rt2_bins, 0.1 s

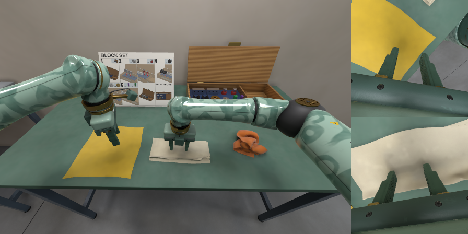R 465 -15 888, 0 1 -100, -6 -100 -1, 50. L 429 199 1009, -1 1 -100, -95 -32 0, 40. Base. Head 0 43. Camera 163 0 1343, 73 0 -68, 0 -100 0

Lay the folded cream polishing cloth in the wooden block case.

0 128 128 127 128 128 128 140 128 128 128 128 128 128 163 128 128 128 128 128
